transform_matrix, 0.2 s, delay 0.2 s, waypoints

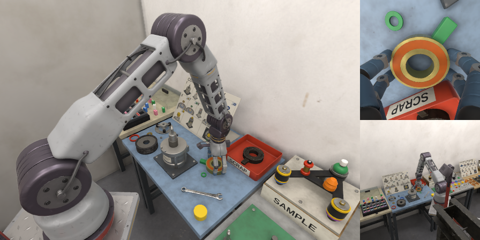R 619 -400 22, 0 0 -100, 98 18 0, 82, tips 19 -49 147, 18 49 147, -18 49 147, -18 -49 147. Base. Camera -16 -313 709, 82 9 -56, 7 -100 -6
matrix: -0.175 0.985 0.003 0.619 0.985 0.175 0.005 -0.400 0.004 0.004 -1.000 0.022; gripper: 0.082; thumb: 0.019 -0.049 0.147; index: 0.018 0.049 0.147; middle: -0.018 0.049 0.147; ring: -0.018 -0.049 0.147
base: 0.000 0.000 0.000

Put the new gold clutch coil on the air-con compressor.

matrix: -0.181 0.983 0.003 0.619 0.983 0.181 -0.002 -0.400 -0.003 0.003 -1.000 0.049; gripper: 0.067; thumb: 0.018 -0.026 0.145; index: 0.018 0.013 0.141; middle: -0.018 0.014 0.142; ring: -0.018 -0.012 0.141
